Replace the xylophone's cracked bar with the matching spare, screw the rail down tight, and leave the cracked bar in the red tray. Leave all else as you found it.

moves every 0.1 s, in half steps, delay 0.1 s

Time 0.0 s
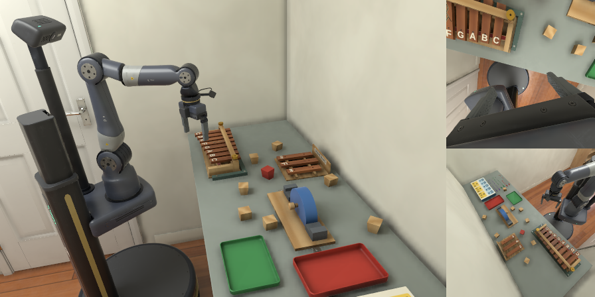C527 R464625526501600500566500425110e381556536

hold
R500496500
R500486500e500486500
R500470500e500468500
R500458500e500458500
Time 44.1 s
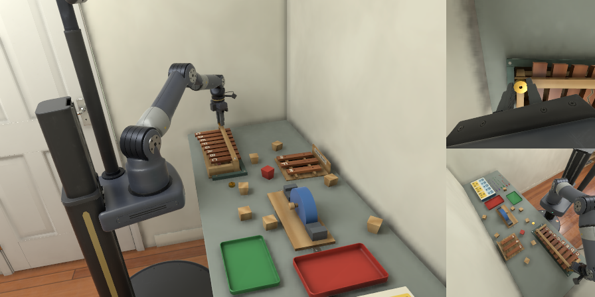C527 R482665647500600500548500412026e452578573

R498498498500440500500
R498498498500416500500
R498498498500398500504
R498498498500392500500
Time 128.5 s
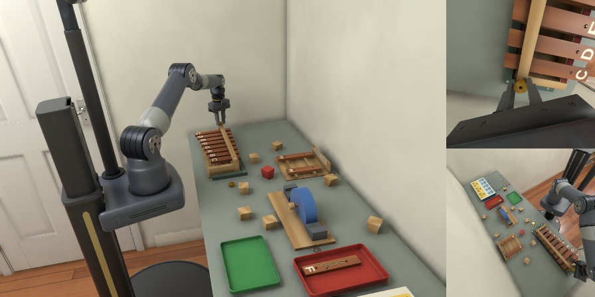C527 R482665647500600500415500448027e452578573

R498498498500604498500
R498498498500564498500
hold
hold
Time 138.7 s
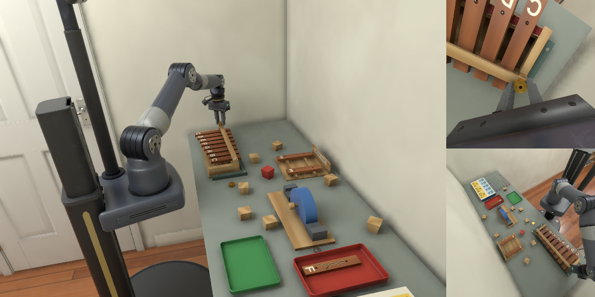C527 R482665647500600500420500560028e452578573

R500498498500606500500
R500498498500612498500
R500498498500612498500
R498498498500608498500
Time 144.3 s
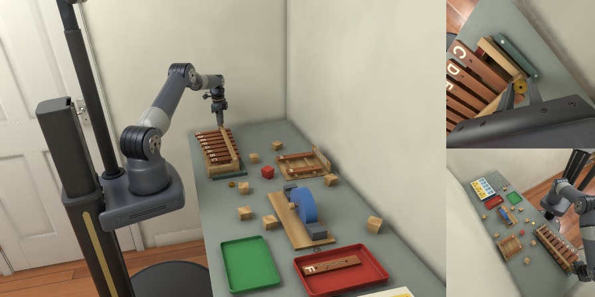C527 R482665647500600500532500595027e452578573

R500498498502602500500
R500498498500606500500
R500498498500606498500
R498498498500606498500
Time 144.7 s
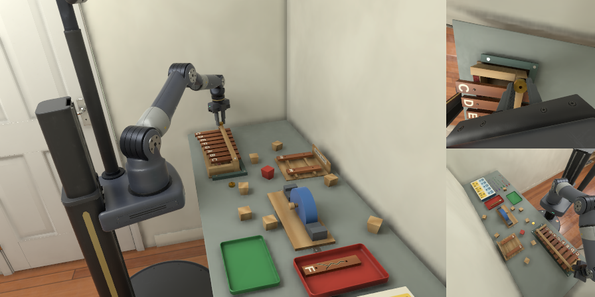C527 R482665647500600500586500551026e452578573

R498498498500606498500
R498498498500604498500
R498498498500606498500
R498498498500608498500
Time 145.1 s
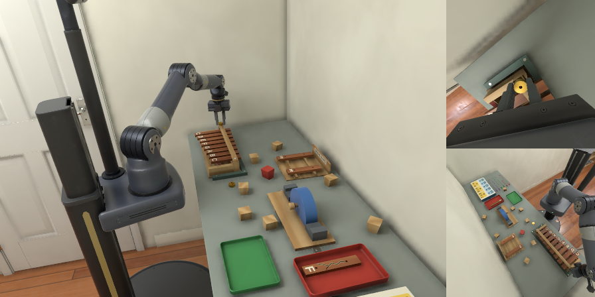C527 R482666647500600500597500475026e452578573

R498498498500606498500
R498498498500608500500
R498498498500606500500
R498498498500606500500
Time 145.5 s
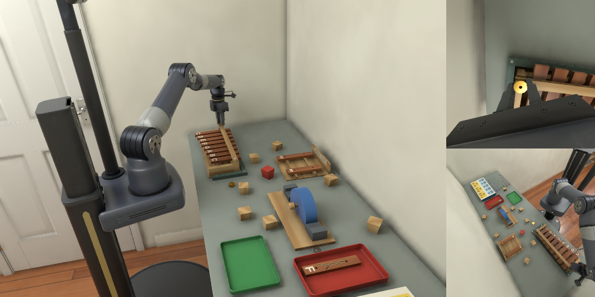C527 R482666647500600500548500412026e452578573

R498498498500606500500
R498498498500602500500
R498498498500574500500
R498498498500546500500
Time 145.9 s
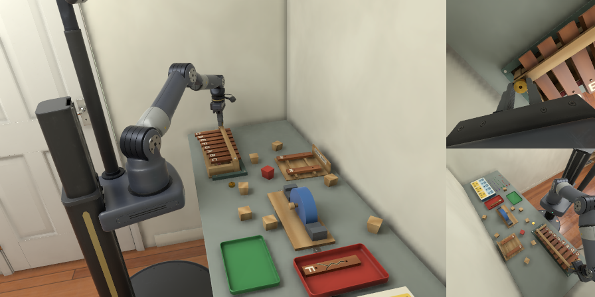C527 R482666647500600500473500404026e452578573

R498498498498530500500
R498498498500528500500
R498498498500526500500
R498498498500526500500
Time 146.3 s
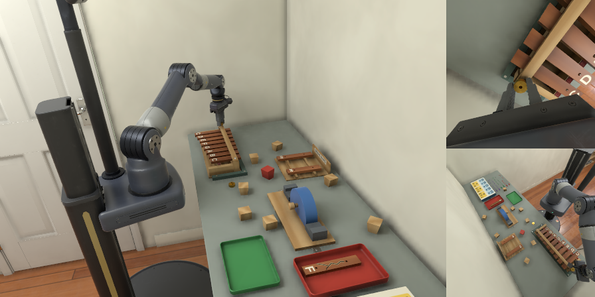C527 R482666647500600500447500415026e452578573

R498498498500520500500
R498498498500514500500
R498498498500500500500
hold
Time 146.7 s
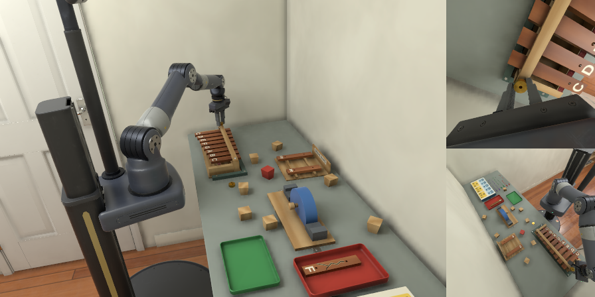C527 R482666647500600500436500423026e452578573

hold
hold
hold
R498498498500498500518
hold
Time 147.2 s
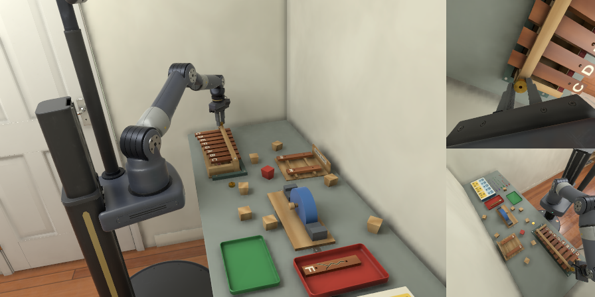C527 R482666647500600500437500422026e452578573

hold
hold
hold
R500492498
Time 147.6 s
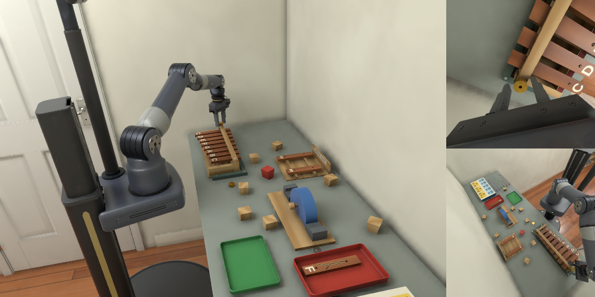C527 R482666647500600500438500422044e452578573

R500484498
R500474498
R499466496500500500496
R502472478500490500500
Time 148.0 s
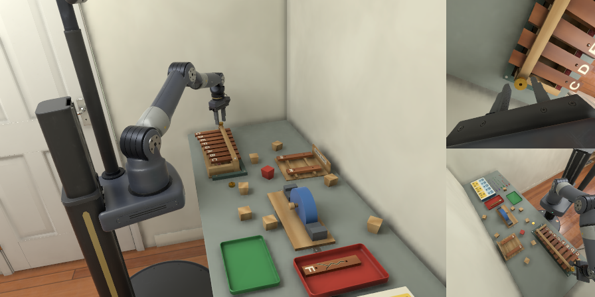C527 R482662647500600500438500422044e452577573

R504488454500474500500
R506496428502464500500
R507498412502462500500
R508496406500464500500
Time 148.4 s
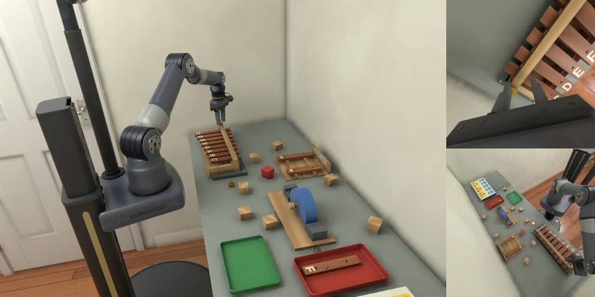C527 R483660636500600501455501411040e452567567

R508498404498462500500
R508498404498462500500
R509498402500462500500
R508498404500462502500
